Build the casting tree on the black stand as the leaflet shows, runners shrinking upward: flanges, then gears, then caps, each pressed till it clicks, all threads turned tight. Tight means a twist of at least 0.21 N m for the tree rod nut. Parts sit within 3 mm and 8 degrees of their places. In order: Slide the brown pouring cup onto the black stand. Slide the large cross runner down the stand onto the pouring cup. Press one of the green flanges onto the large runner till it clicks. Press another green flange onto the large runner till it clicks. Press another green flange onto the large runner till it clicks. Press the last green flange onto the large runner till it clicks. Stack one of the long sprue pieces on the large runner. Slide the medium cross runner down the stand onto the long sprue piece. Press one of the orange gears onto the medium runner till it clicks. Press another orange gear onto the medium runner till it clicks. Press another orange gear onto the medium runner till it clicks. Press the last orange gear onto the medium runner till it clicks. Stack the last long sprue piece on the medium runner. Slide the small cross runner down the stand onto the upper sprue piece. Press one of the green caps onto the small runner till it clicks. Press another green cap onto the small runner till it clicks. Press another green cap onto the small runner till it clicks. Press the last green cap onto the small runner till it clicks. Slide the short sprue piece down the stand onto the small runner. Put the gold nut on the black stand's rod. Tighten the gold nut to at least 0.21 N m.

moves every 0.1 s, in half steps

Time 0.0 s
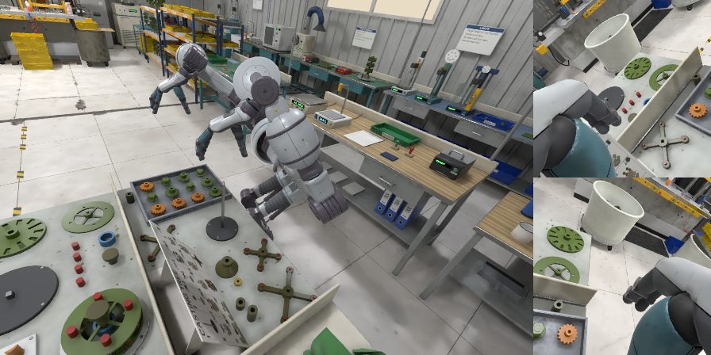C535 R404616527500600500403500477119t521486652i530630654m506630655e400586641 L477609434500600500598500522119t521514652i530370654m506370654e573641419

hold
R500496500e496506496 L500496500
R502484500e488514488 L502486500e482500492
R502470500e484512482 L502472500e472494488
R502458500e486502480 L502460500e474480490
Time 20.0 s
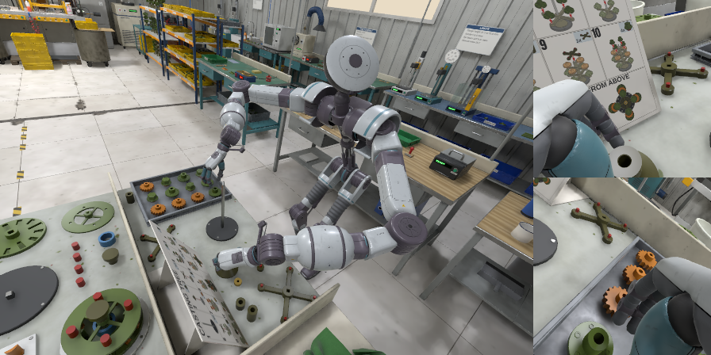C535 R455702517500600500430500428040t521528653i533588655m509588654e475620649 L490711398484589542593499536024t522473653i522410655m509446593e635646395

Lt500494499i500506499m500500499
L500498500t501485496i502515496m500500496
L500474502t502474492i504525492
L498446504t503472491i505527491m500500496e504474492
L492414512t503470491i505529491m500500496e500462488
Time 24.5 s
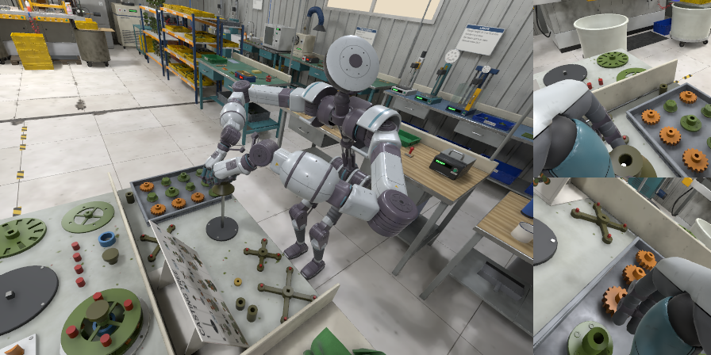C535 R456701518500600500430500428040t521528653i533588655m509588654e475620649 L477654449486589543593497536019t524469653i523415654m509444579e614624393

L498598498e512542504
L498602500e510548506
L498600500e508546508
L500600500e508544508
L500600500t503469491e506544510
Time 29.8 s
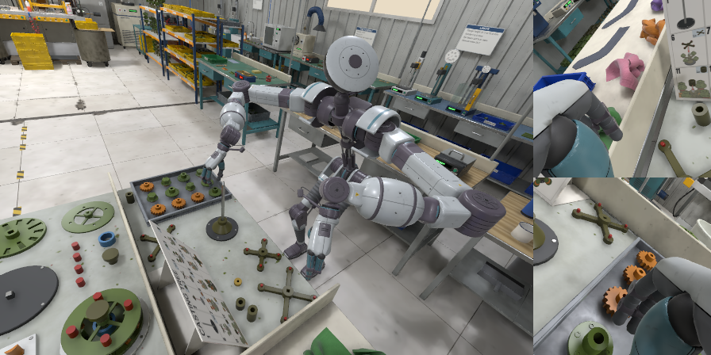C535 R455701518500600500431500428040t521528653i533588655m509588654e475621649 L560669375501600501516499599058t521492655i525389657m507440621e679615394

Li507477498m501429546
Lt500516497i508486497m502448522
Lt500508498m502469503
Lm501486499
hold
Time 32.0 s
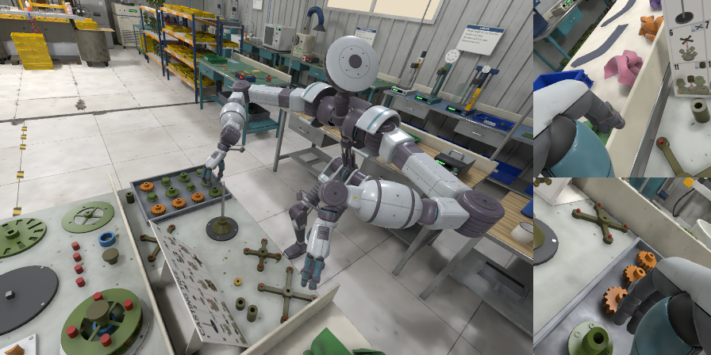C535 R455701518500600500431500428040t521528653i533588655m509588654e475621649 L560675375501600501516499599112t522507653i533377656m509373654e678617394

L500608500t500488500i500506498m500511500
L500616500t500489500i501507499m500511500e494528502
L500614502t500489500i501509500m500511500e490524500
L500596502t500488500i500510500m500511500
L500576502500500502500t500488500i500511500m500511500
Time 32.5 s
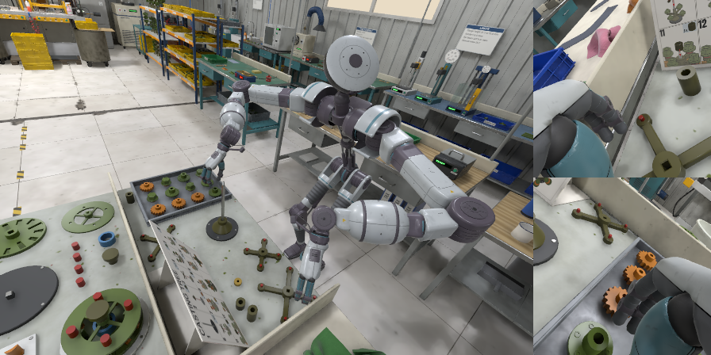C535 R456702518500600500431500428040t521528653i533588655m509588654e475621649 L560702375501600501516499599079t522489653i534390655m509390654e676624394

L500540500t500488500i500511500m500511500
R500500500 Lt500490500i500511500m500512500
Lt500492500i500511500m500512500
Lt500492500i500511500m500512500
Lt500492500i500511500m500511500
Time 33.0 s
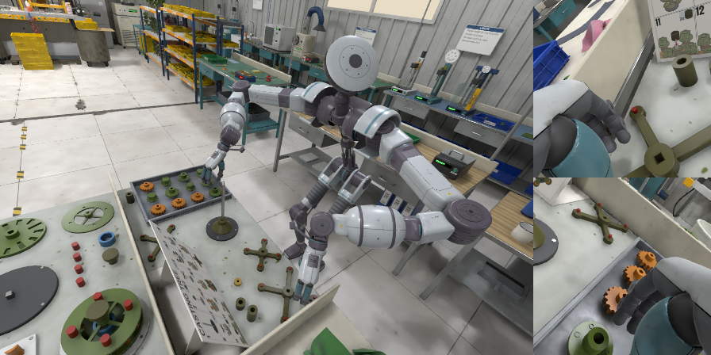C535 R455702518500600500431500428040t521528653i533588655m509588654e475620649 L560707375500600501516499599047t522474653i534407655m509408654e676625395

Lt500501500i500501500m500501500
Lt501490498i499506499m500505498
Lt500502500i500502500m500502500
Lt500498500i500504500m500504500
Li500499500m500499501
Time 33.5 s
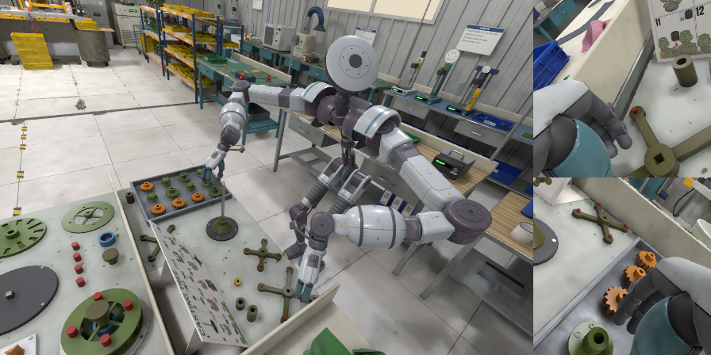C535 R455702518500600500431500428040t521528653i533588655m509588654e475620649 L560707375500600501516499599035t522470653i534415654m509415654e676625395

Lt501487498i499506499m500505499
Lt500502500i500500501m500500501
Lt499500501i500502501m500501501
L506506500t500495499i500502499m500503499
L516514498500498500500t500501501i500501500m500501500
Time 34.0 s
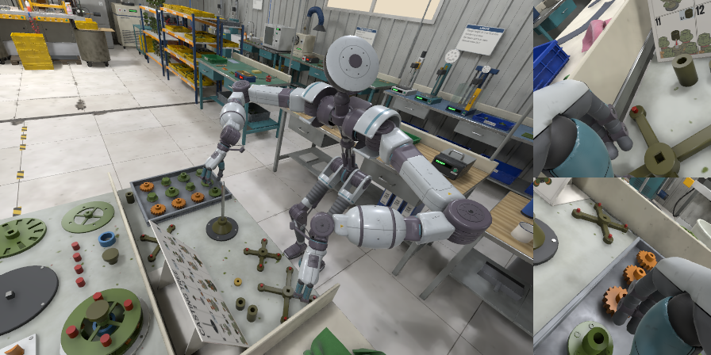C535 R455702518500600500431500428040t521528653i533588655m509588654e475620649 L560707375500600501516499599026t522464652i533418654m509418654e676625395

L518530498m500499500
L510544500m500498501
L502550500
L498542500
L500526500
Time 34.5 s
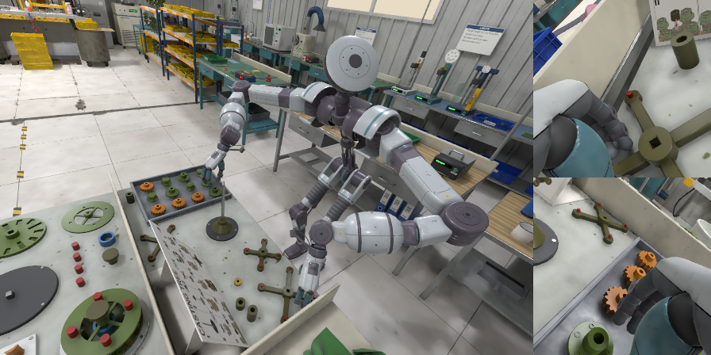C535 R455702517500600500431500428040t521528653i533588655m509588654e475620649 L562717375500600501515499599031t522468653i533417655m509416655e676628395

L500510502
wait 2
Li501499500
Lt500497500i500503500m500502500
L500500500t500493500i500507500m500506500
L500498500t500490500i500510500m500509500
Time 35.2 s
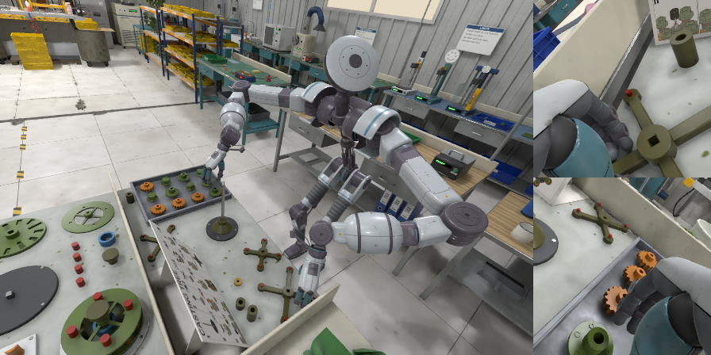C535 R455702518500600500431500428040t521528653i533588655m509588654e475620649 L562717375500600500515500599027t522466653i534419655m509418655e676629395

L500500500i500507500m500510500
Li500506500m500505500
Lt500499499i500503499m500501499
Lt501486495i499508497m500505497
Lt502476491i498512495m499510495
L500494500t503470488i497515494m499513494
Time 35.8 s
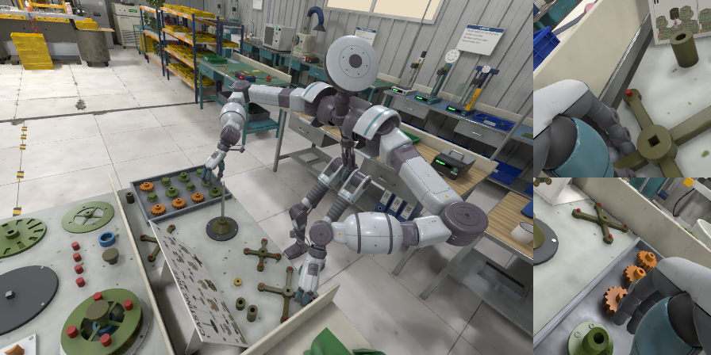C535 R455702517500600500431500428040t521528653i533588655m509588654e475620649 L562718375500600500515500599013t522459653i534426655m509425654e676629395

L498468500t503470489
L494436504i497516495m499513494
L478410516500504500500t504471489i498516494e496472494
L464402532500506500500
L447404545500510500500
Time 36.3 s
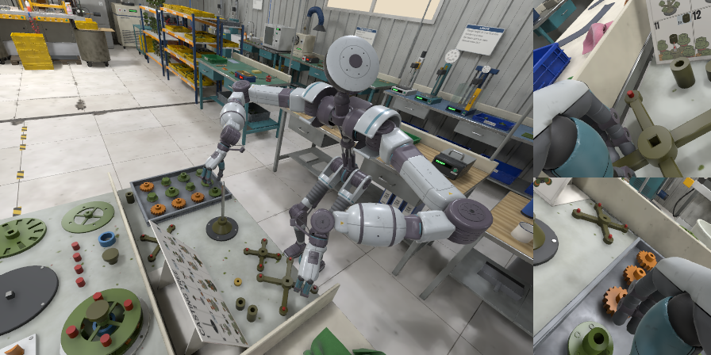C535 R455701517500600500431500428040t521528653i533588655m509588654e475620649 L558702378500600500517500599012t521458653i534426655m509426654e675624394

L437414553500512498500
L431420557500512500500
L431422557500512500500t503472489i497515494e434492487
L433420559500512500500e432486487
L431418559500512500500
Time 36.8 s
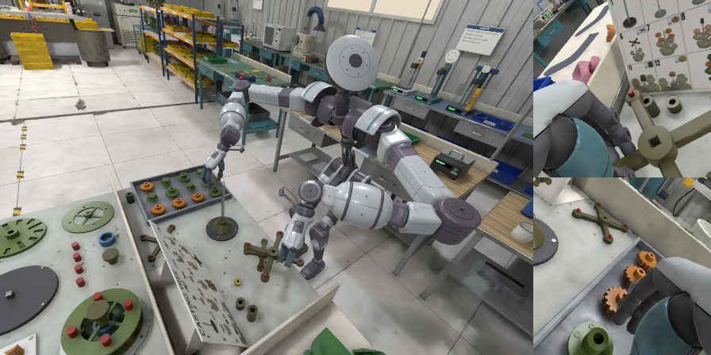C535 R455701517500600500431500428040t521528653i533588655m509588654e475620649 L542681392500600500527500596012t521458653i534426655m509426654e661623391

L433420559502512500500
L431420557502512500500
L431420555500514500500e418480495
L431422555500514500500e416476497
L429420555500518500500e416476501
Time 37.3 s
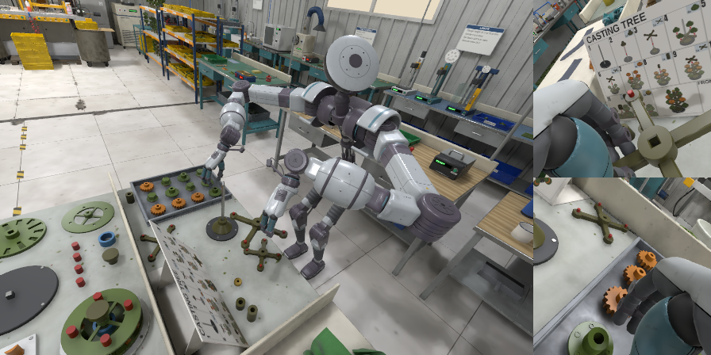C535 R455702517500600500431500428040t521528653i533588655m509588654e475620649 L524662406500600500537500593012t521458653i534426655m509426654e641619389

L425424553502524500500e422472503
L419428551502530500500
L415436549500534502500
L411446555500538502500
L411460563500540502500e424486515
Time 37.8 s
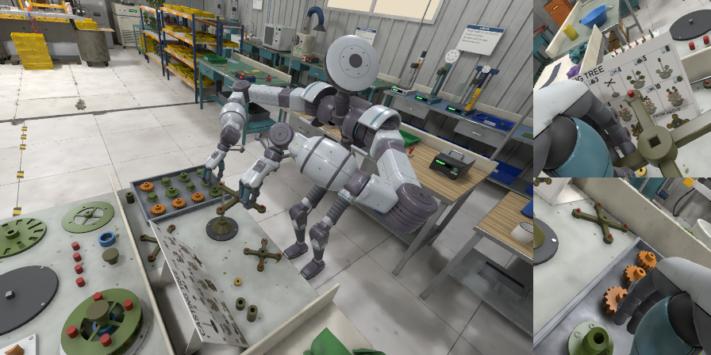C535 R455702517500600500431500428040t521528653i533588655m509588654e475620649 L504645419501600500560499580012t521458653i534426655m509426654e621613391

L411476573500538502500e424490517
L417490575500536502500e424496521
L429498565502530502500e440502519
L447500547502522502500
L472498524502512504500
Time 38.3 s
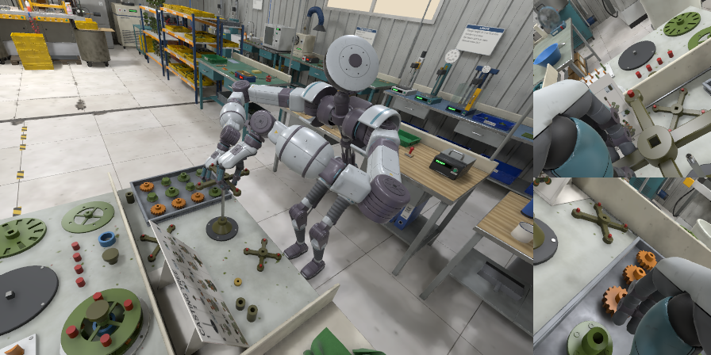C535 R455702518500600500431500428040t521528653i533588655m509588654e475620649 L484641435502600500580499560012t521458653i534426655m509426654e603611396

Lt504472489
hold
hold
L500504502
L500514516502498502500
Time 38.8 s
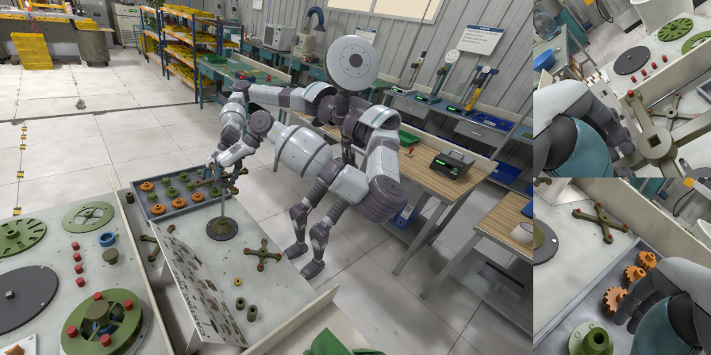C535 R455702517500600500431500428040t521528653i533588655m509588654e475620649 L483642436500600500581500559012t522458653i534426655m509426654e603612396

L502524528504496504500
L502530524
L502530514
L500528504502500502500
L500526502
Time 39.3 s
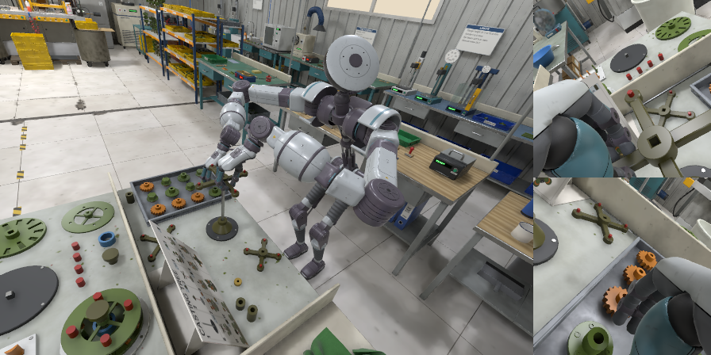C535 R455702518500600500431500428040t521528653i533588655m509588654e475620649 L483649441498600502580500560012t522458653i534426655m509426654e602617396

L500524500e506506498
L500524500
L500524500
L500522500
L500516500
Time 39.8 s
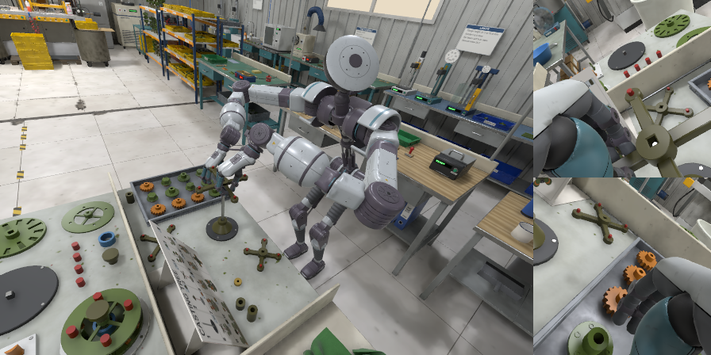C535 R455701517500600500431500428040t521528653i533588655m509588654e475620649 L483654440497600503580501560012t521458653i534427654m509425654e603619396

hold
hold
R508508482 L500534502t506472489
R518518468 L500562502
R516538470 L500594500t504471489e506540504
